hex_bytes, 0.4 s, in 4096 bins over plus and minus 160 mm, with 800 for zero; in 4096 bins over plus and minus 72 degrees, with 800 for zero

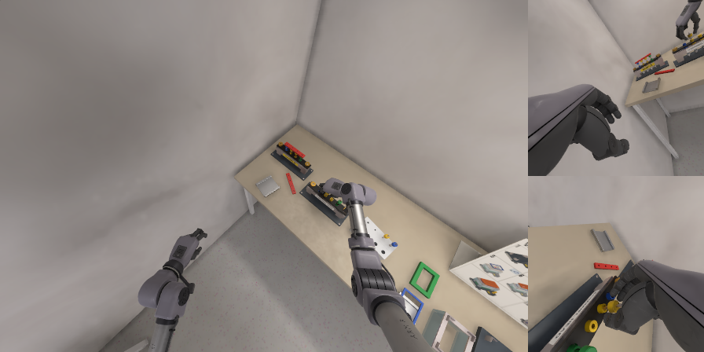R 326 836 349, 16 96 22, -82 1 57, 30, tips 15 24 124, 22 69 126, 5 69 125, -11 41 65, -27 38 58. L -255 760 99, 9 94 33, -24 34 -91, 38, tips 15 -20 125, 23 -73 125, 5 -73 125, -11 -40 66, -27 -37 59. Base. Head 0 62. Camera 968, 0 88 47, 100 0 0

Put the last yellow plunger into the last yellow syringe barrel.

7E47ED791800800800B298008008008008008008008008008017FA80D8008008008008008008008008009B4800800800800800800800800800800800800800800800800800800800800
